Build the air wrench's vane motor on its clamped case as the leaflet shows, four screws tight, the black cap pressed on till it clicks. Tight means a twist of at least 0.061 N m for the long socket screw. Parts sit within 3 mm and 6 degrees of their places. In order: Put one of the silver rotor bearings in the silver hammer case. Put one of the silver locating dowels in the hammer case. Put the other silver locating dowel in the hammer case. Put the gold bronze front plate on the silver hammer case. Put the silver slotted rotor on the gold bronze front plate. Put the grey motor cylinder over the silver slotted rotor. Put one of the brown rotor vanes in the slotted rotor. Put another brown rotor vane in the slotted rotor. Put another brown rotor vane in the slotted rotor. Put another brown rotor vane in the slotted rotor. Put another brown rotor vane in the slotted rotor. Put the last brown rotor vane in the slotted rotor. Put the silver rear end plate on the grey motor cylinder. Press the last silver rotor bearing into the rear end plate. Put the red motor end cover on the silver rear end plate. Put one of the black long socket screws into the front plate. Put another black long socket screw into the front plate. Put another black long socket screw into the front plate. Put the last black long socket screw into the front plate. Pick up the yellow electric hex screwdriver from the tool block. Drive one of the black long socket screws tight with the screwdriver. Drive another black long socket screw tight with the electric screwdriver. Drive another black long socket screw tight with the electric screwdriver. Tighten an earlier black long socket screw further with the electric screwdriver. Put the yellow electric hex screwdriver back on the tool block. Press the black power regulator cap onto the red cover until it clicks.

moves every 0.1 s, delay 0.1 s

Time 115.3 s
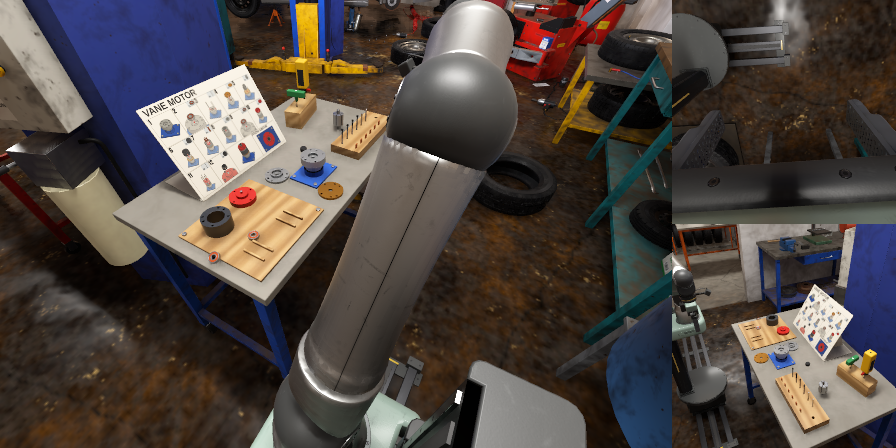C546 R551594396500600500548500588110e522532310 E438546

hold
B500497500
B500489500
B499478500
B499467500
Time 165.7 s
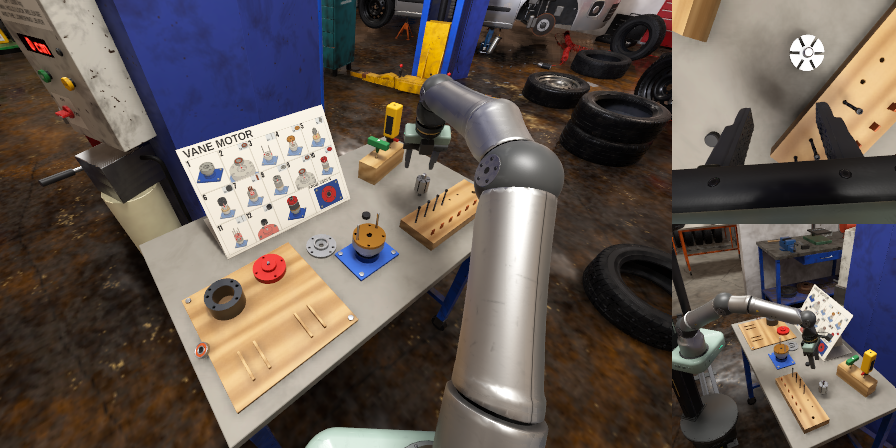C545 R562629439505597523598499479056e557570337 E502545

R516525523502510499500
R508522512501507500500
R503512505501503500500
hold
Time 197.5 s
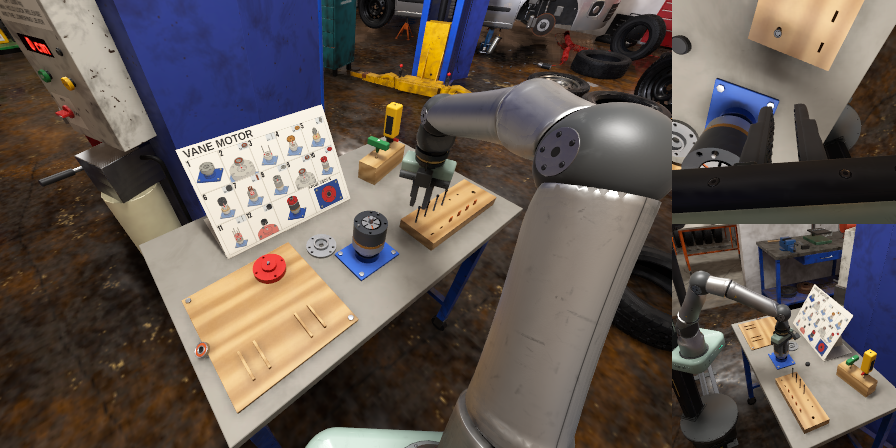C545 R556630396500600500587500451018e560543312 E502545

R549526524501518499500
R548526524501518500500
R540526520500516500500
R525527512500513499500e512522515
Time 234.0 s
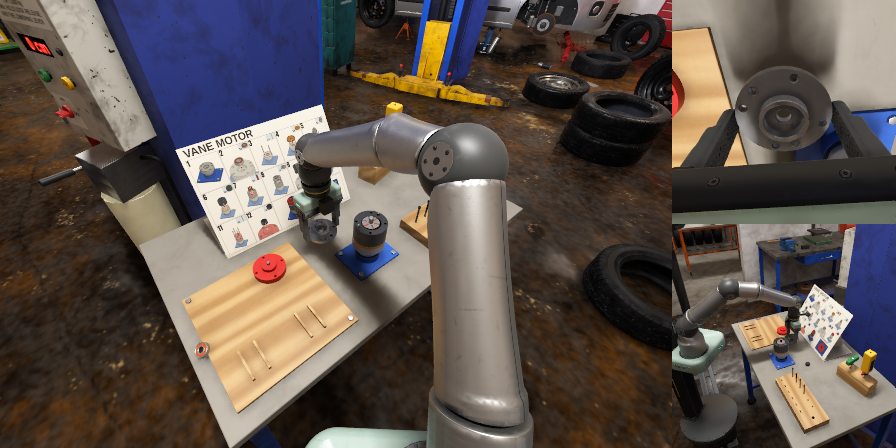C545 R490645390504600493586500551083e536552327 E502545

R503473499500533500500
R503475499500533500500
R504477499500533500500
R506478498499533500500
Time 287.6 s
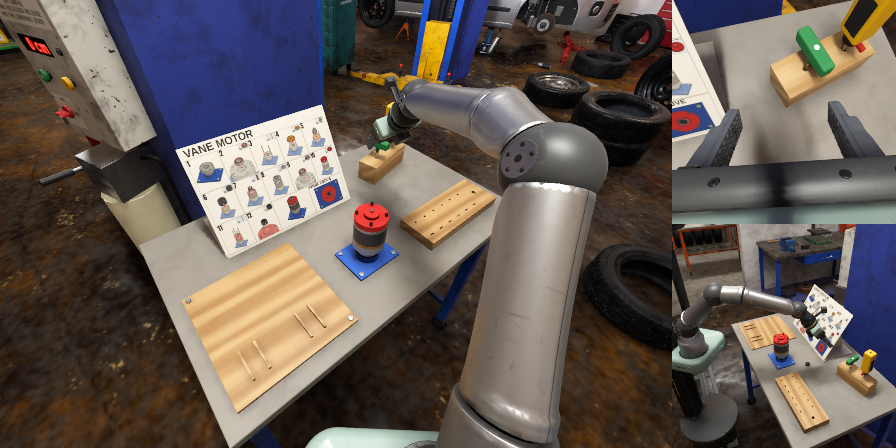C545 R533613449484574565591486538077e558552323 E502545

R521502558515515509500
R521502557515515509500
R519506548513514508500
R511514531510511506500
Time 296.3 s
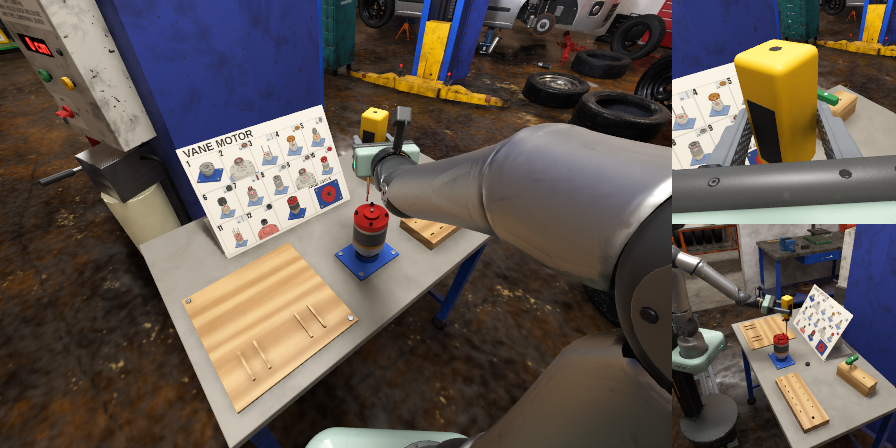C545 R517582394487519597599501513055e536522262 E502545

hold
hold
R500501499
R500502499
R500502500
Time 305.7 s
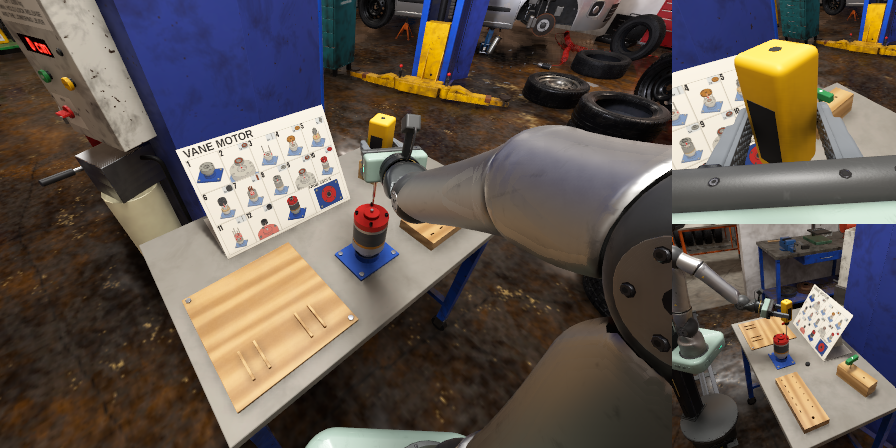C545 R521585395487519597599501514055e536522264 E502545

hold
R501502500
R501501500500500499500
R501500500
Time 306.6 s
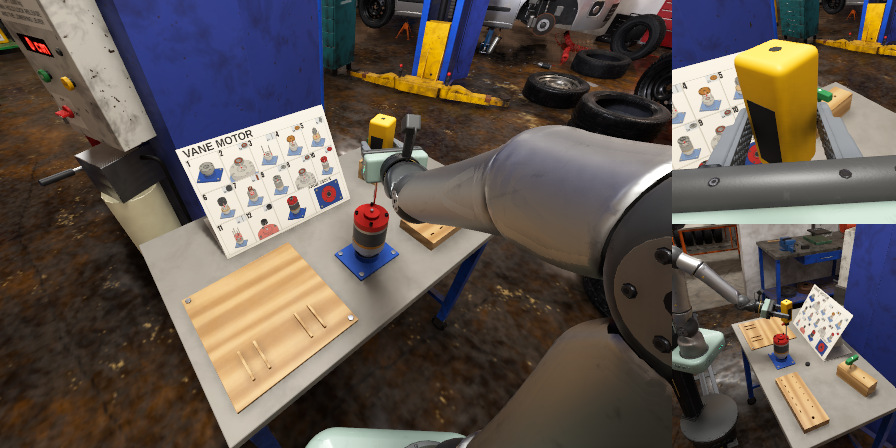C545 R521585395487519597599500514055e536522264 E502545

hold
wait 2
R499494501
R498489501
R497492503
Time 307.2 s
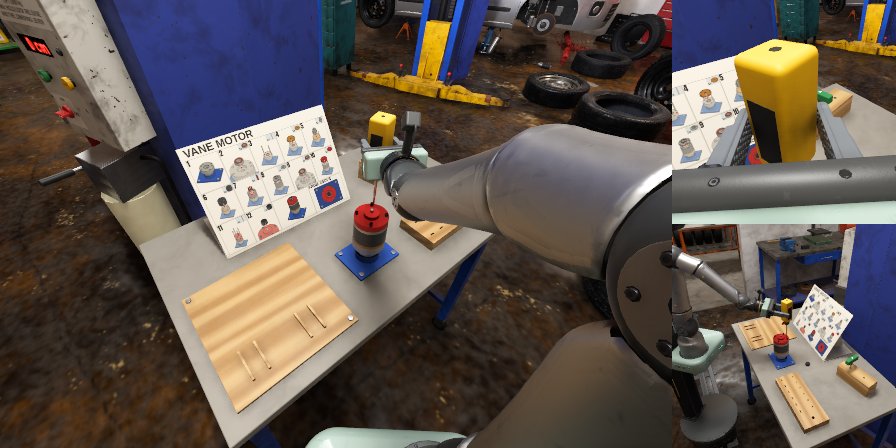C545 R521583395487519597599500514055e536522263 E502545

R496498505
R496501505
R499501501
R500502499
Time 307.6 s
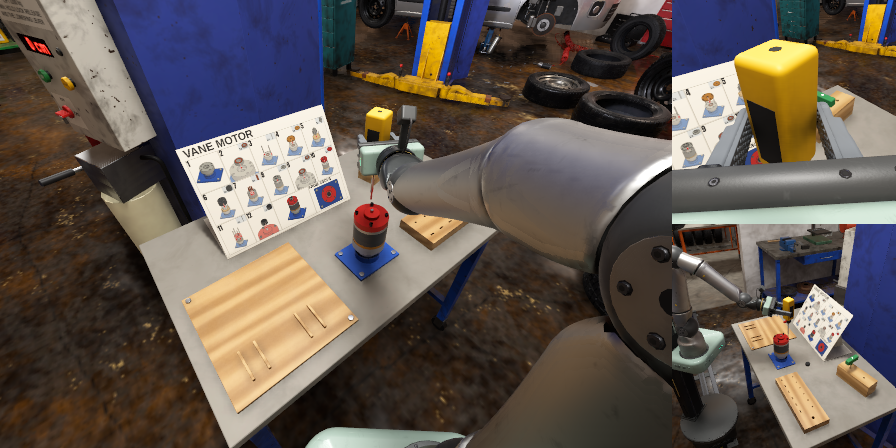C545 R520583397487519597599500514055e536522265 E502545

R501503499
R500504500
R500504500
hold
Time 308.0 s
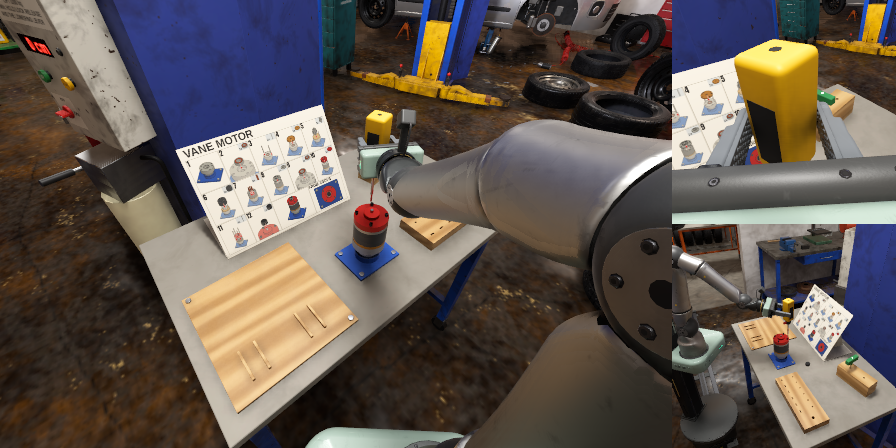C545 R520585397487519597599500514055e536522266 E502545

hold
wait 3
R500501500
R500502500
R500502500499500500500
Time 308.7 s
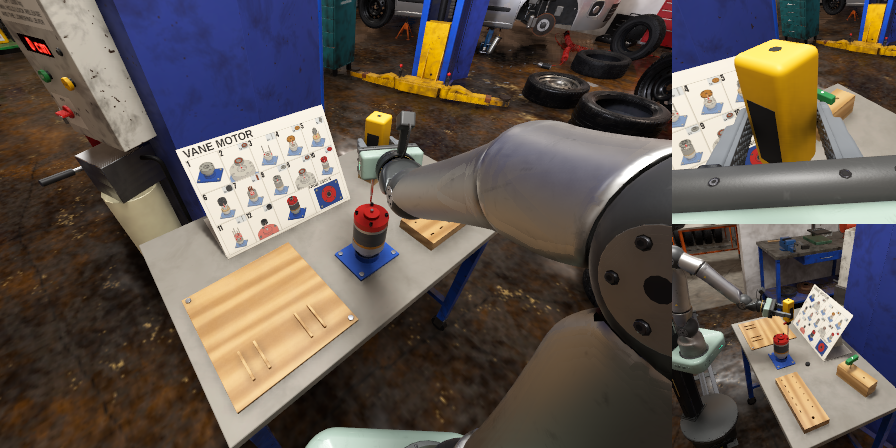C545 R520585397487519597599500514055e536522266 E502545

hold
hold
hold
hold
hold
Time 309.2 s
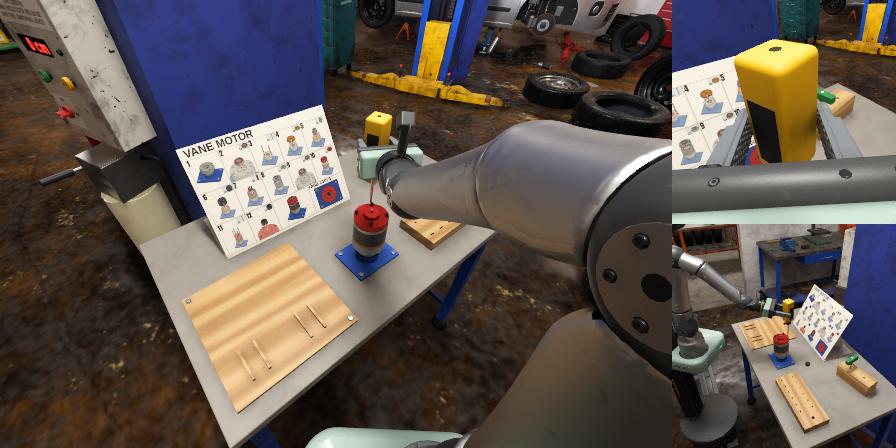C545 R520585397487519597599500514055e536522266 E502545

hold
hold
R500501499500500501500
R500500499
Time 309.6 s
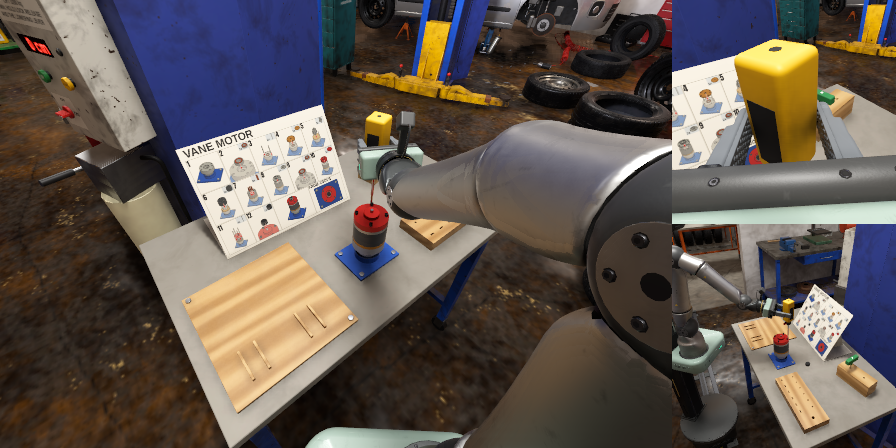C545 R520585397487519597599499514055e536522266 E502545

R499499500
hold
hold
hold
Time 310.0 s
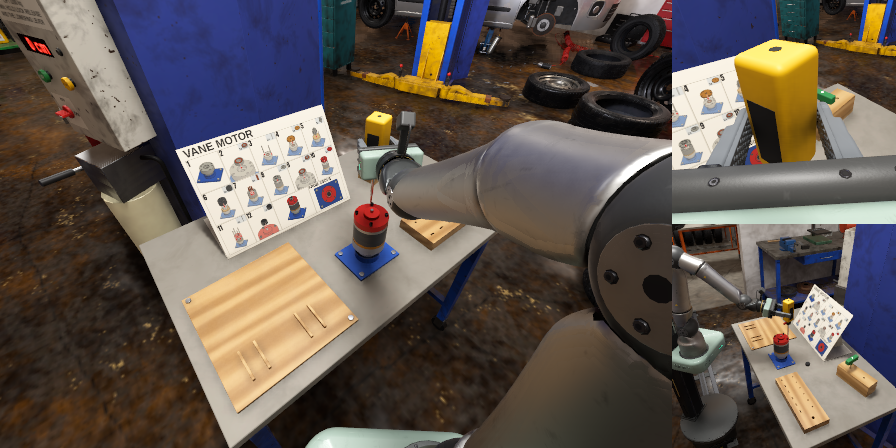C545 R520585397487519597599500514055e536522266 E502545

R500495500
R501491500
R504492499
R506496499
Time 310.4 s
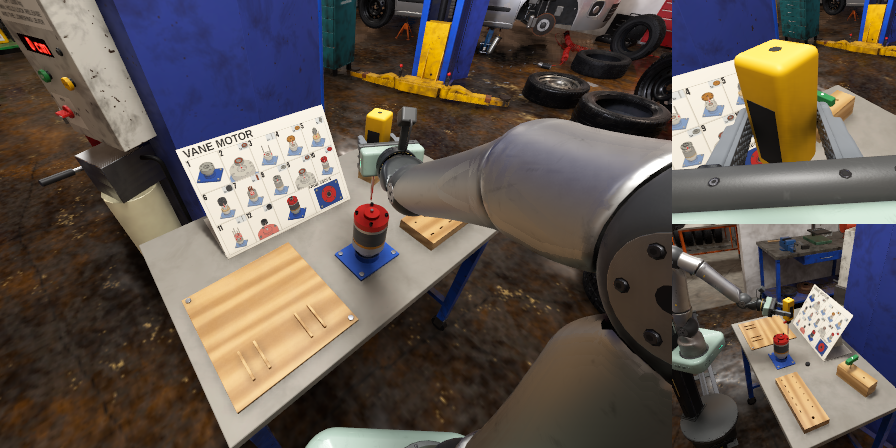C545 R520583397487519597599500514055e536522264 E502545

R504500500
R501502500
R500503500
R500503500
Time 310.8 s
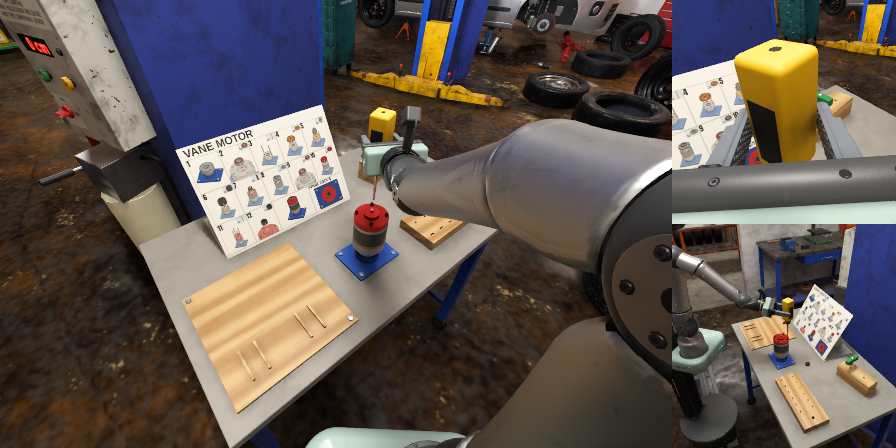C545 R521583397487519597599500514055e536522265 E502545

R500504500
R500503500
R500501499
hold
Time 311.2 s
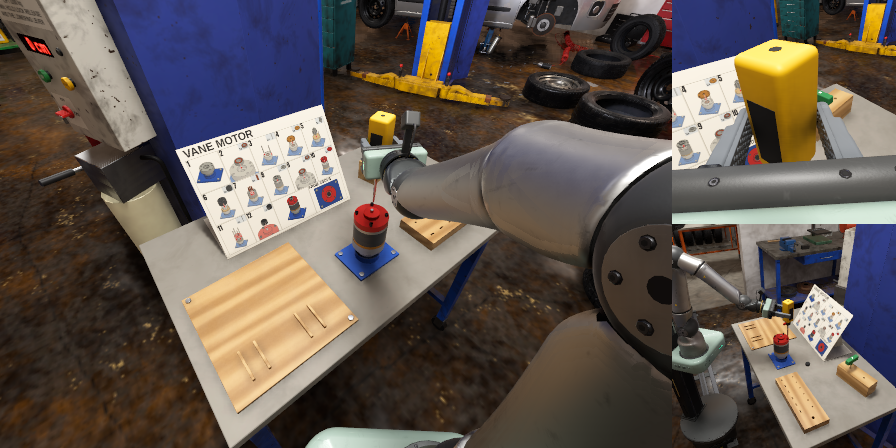C545 R521585397487519597599500514055e536522266 E502545

hold
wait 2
R500501500
R500503500499500500500
hold
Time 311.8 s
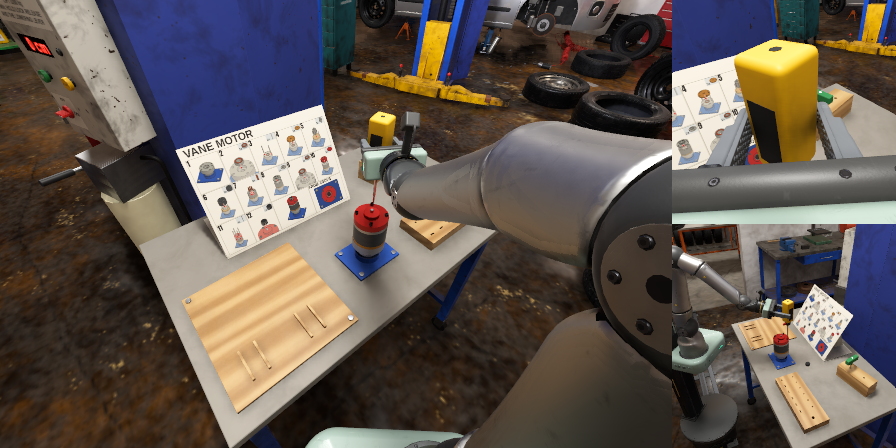C545 R521585397487519597599500514055e536522266 E502545

hold
hold
hold
R500502500
hold
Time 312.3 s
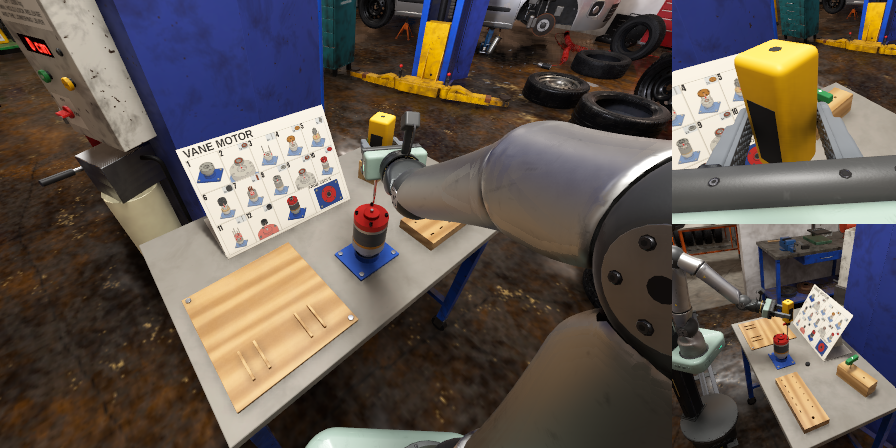C545 R521585396487520597599500514055e536522266 E502545

hold
hold
R500500501501500500500
R500499501
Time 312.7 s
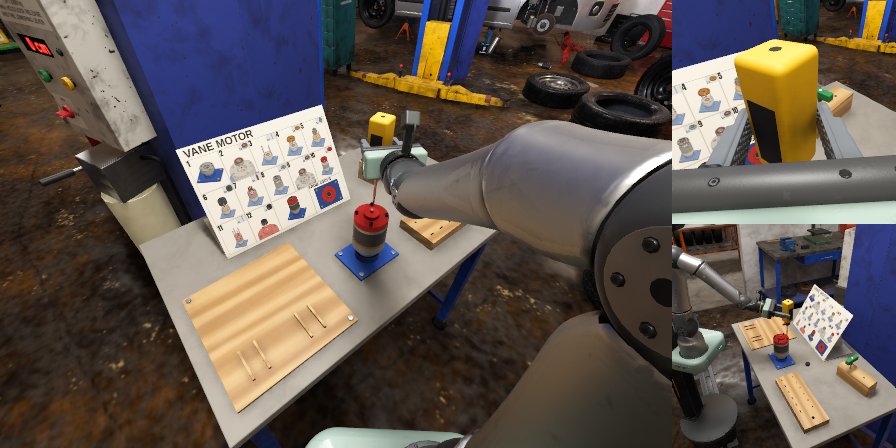C545 R521585396487520597599500514055e536522265 E502545

R500499501502501500500
hold
hold
hold
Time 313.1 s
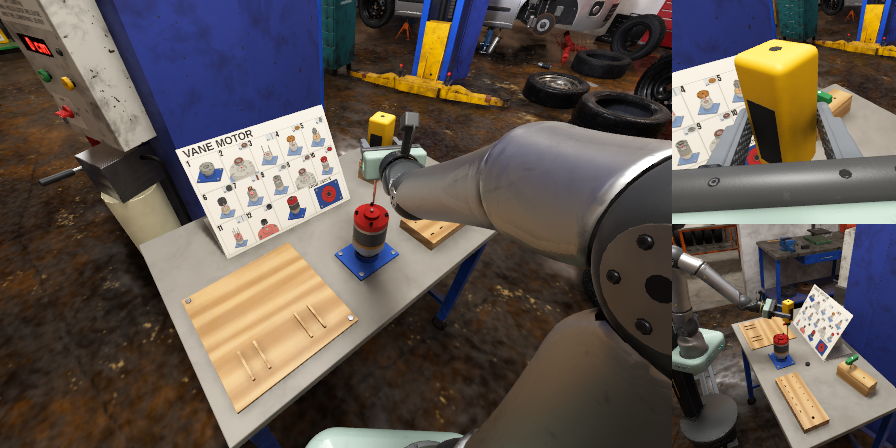C545 R521585397487519597599500513055e536522266 E502545

R500494499
R499490499
R496492497
R494497495
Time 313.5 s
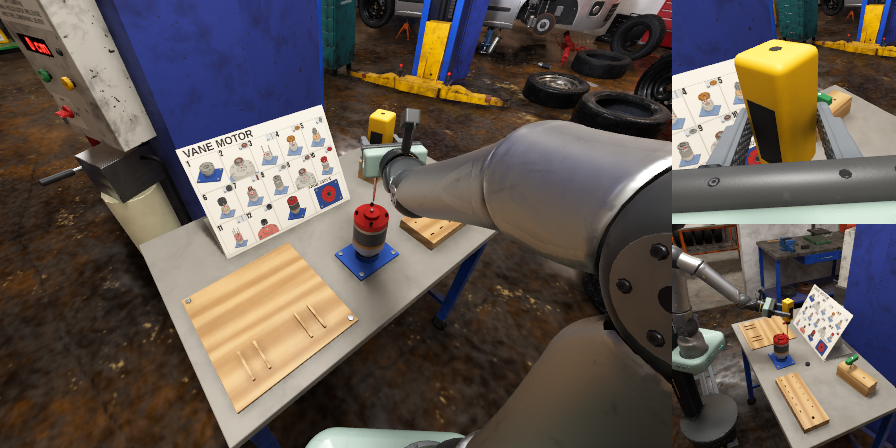C545 R521583396487519597599500513055e536522264 E502545

R496500496
R499501499
R500503500
R500504500
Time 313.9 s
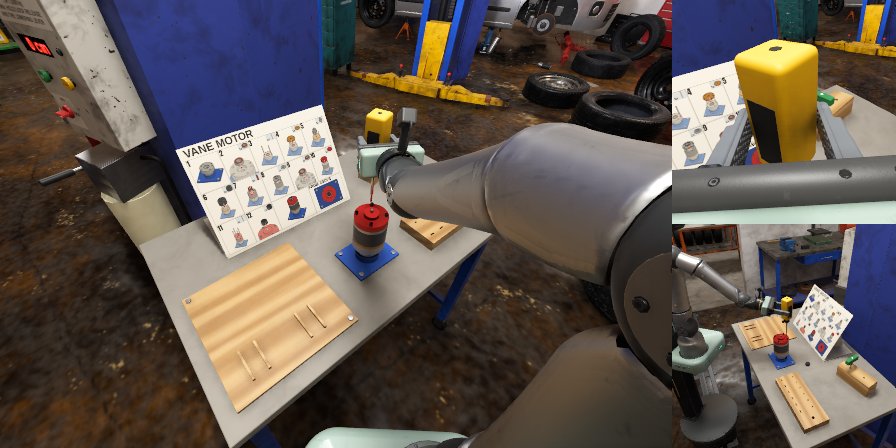C545 R519583395487519597599500513055e536522263 E502545

R500504500
R500504500
hold
hold
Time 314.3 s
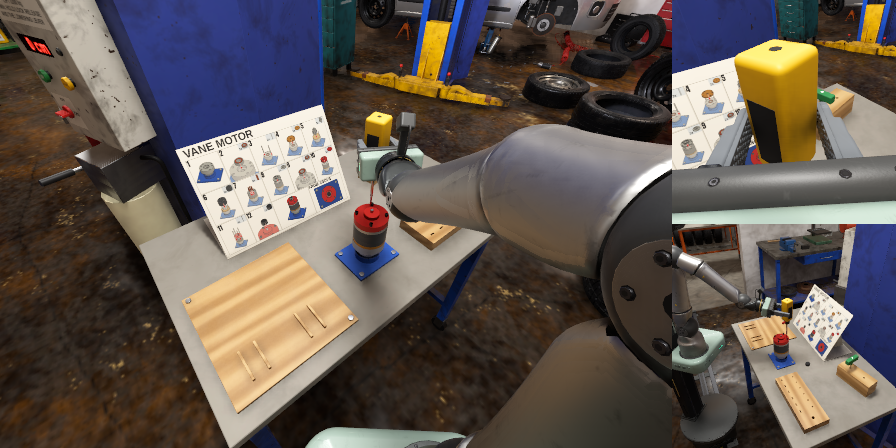C545 R519585395487519597599500513055e536522264 E502545

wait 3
R500501500
R500502500499500500500
R500502500
hold
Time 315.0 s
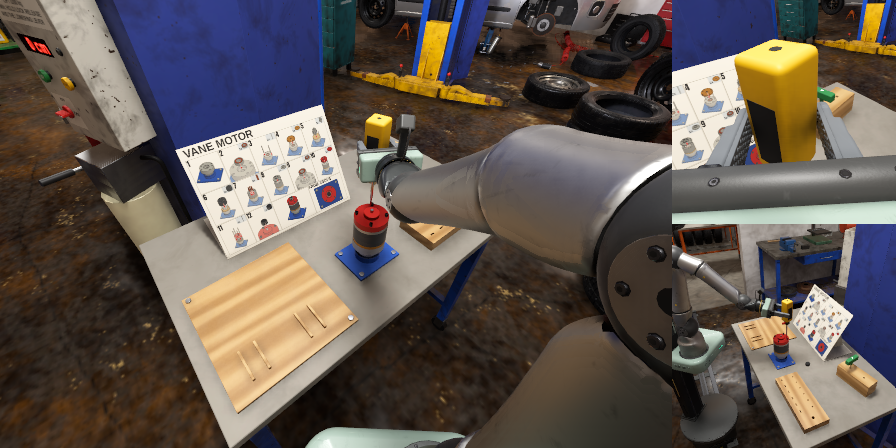C545 R519586395487519597599500513055e536522265 E502545

hold
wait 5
R500498499
R500497499501500500500
hold
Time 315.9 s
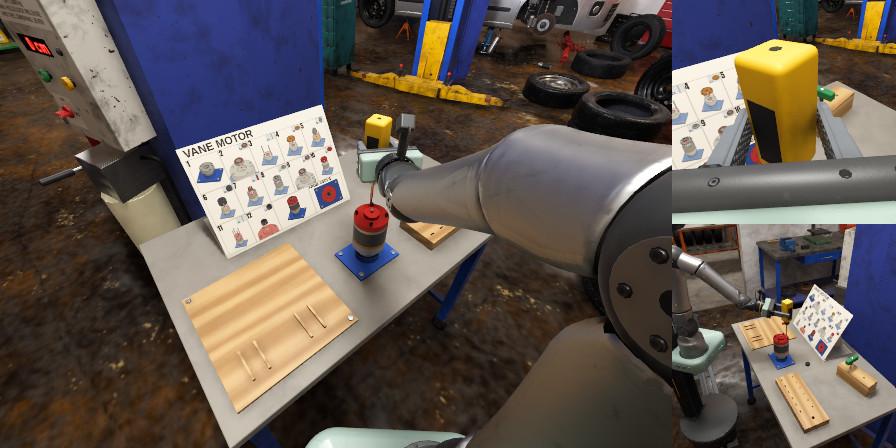C545 R519585395487519597599500513055e536522264 E502545

R500499500
hold
hold
R501494500
R503490501
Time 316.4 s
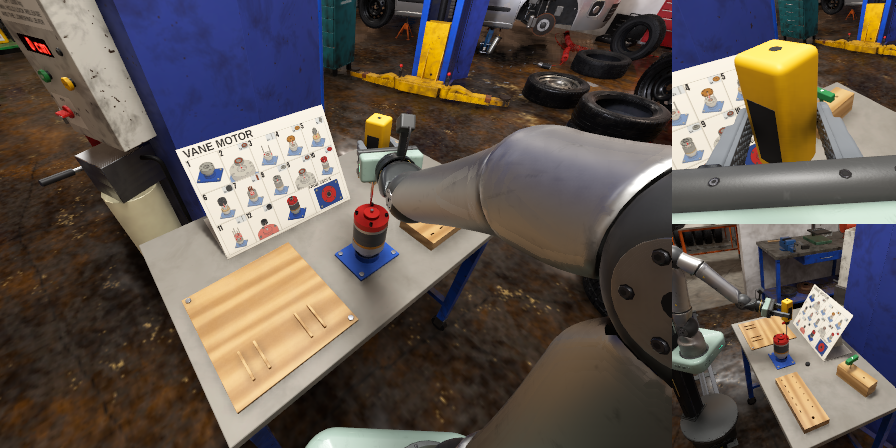C545 R519585395487519597599500513055e536522264 E502545

R506492501
R508497502
R505500501
R502501500
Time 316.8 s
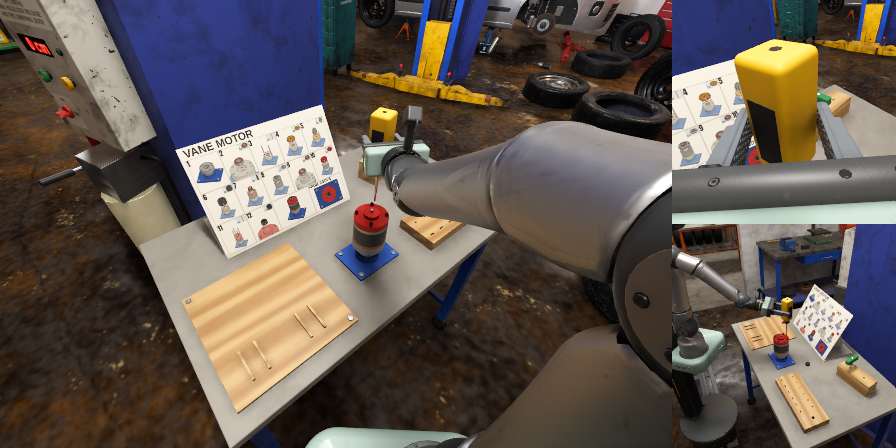C545 R522583396487519597599500513055e536522263 E502545

R500503500
R500504500
R500504500
R500503500
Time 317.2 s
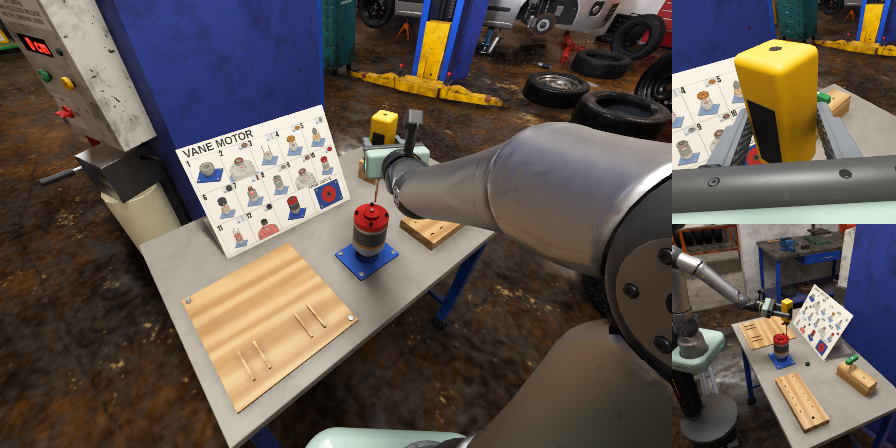C545 R522584396487519597599500513055e536522264 E502545

R500502500
hold
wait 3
R500501499
R500502499
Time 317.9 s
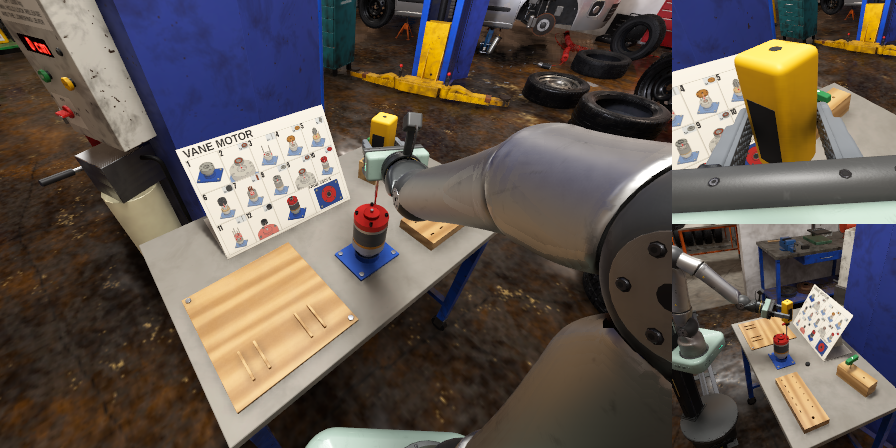C545 R522585396487519597599500513055e536522265 E502545

R500502500
R500500500499500500500
hold
hold
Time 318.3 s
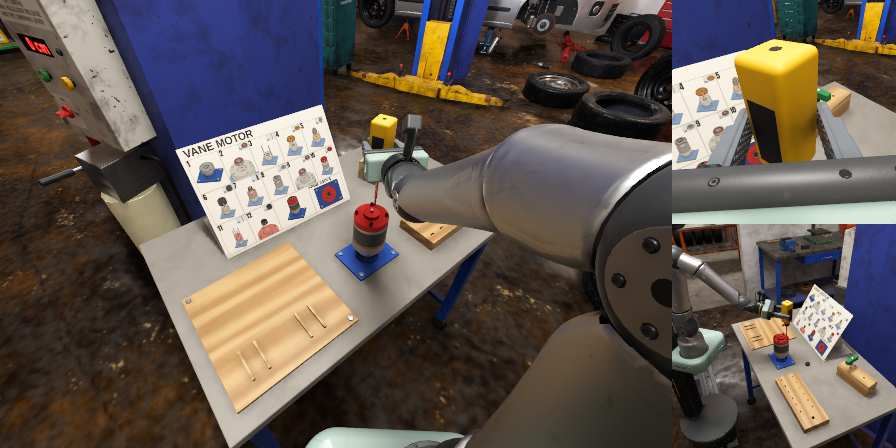C545 R522586396487520597599500513055e536522265 E502545

hold
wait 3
R500498500501500500500
R500497500
hold
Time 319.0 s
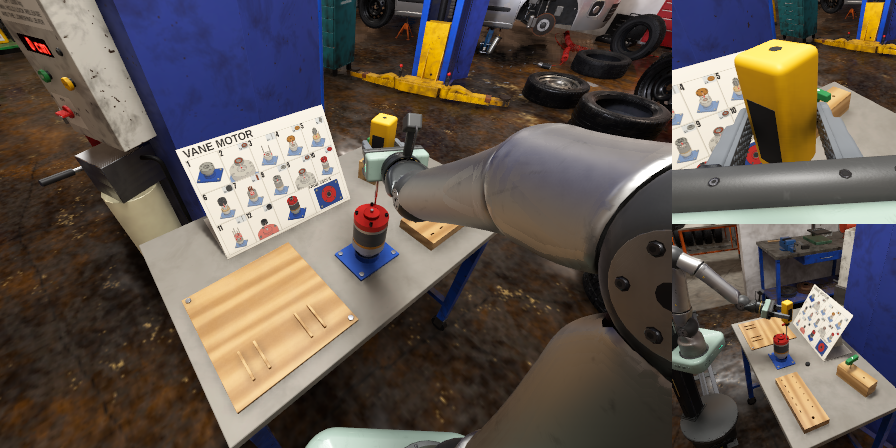C545 R522585396487519597599500513055e536522265 E502545

hold
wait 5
R500495500
R499490501
R497492503
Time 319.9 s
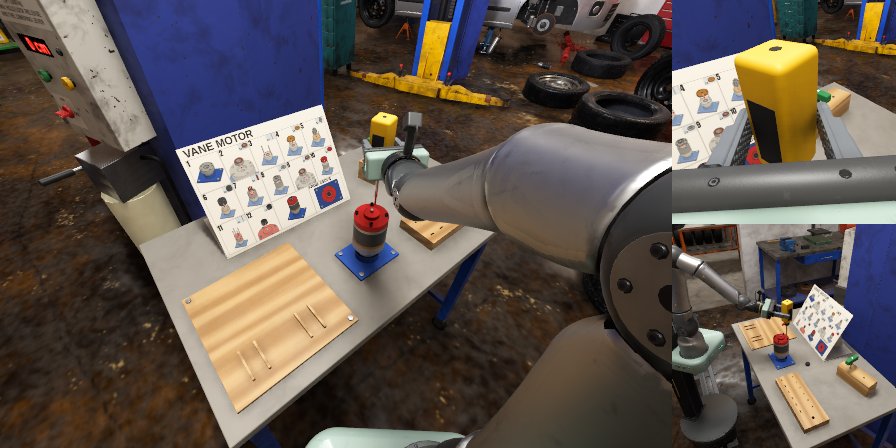C545 R522584396487519597599500513055e536522264 E502545

R495497506
R497501504501500500500
R499502501
R500502500
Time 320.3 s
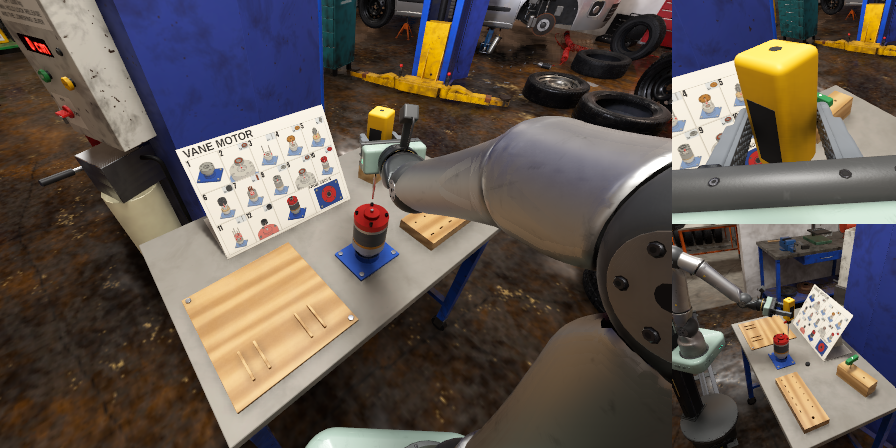C545 R521583397487519597599500513055e536522265 E502545

R500503500
R500504499
R500504499
R500502500
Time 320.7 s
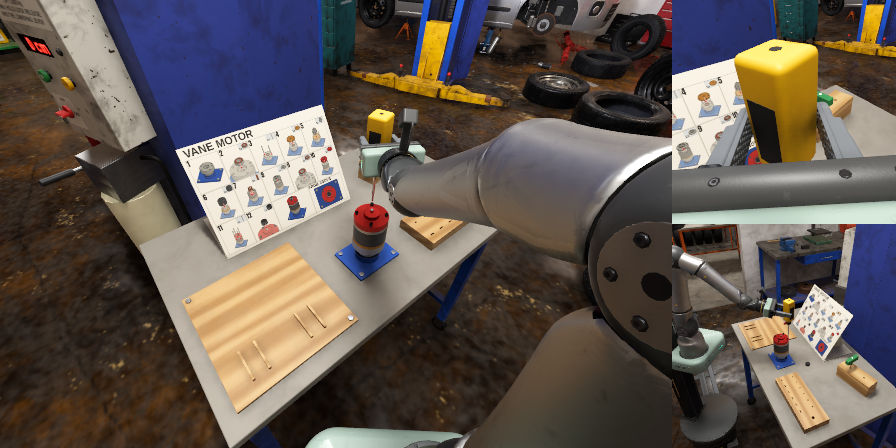C545 R521585397487519597599500513055e536522267 E502545

hold
hold
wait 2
R500494498
R500490496
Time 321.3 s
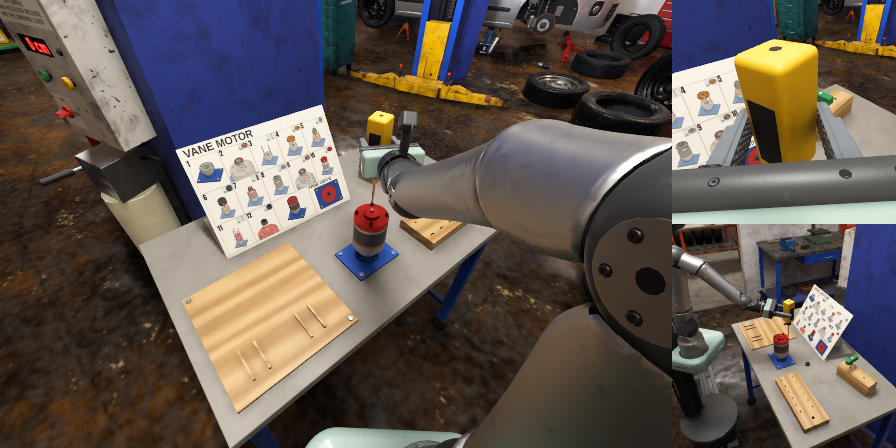C545 R521585397487519597599500513055e536522267 E502545

R499492492
R499498491
R499501494
R500501498
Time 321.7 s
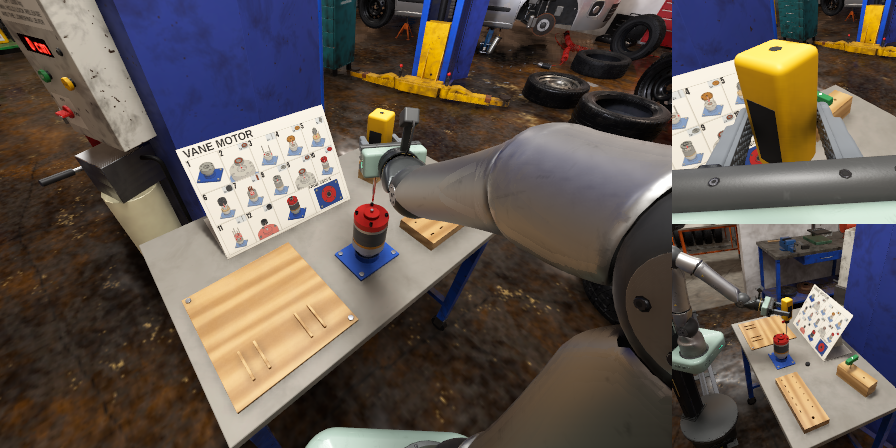C545 R520583394487519597599500513055e536522262 E502545

R500503500
R500504500
R500504500
R500503499
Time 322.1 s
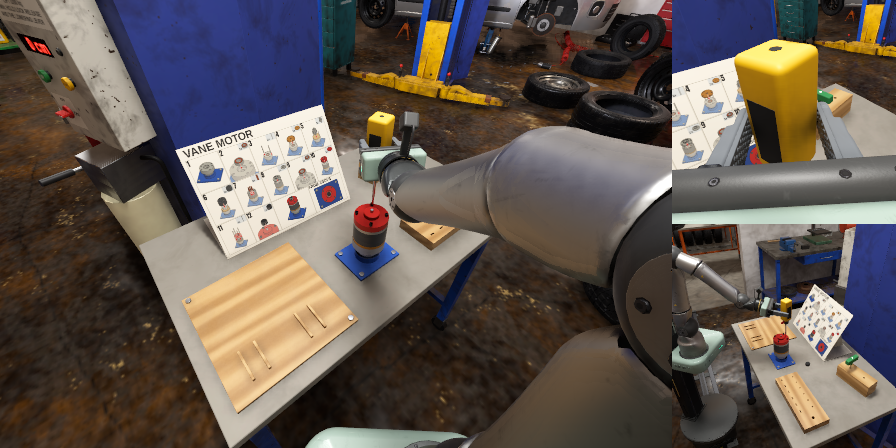C545 R520584394487519597599500513055e536522263 E502545

hold
R500500500
hold
hold
hold
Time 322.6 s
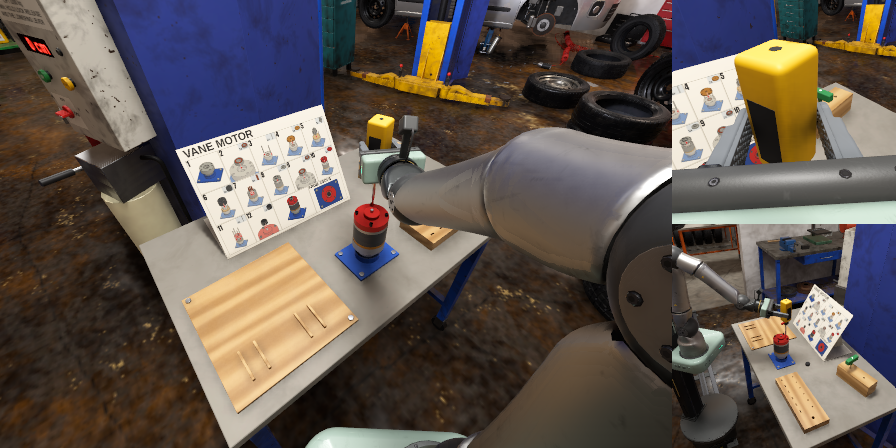C545 R520585394487519597599500513055e536522264 E502545

R500494500
R499490501
R497492504
R495498506
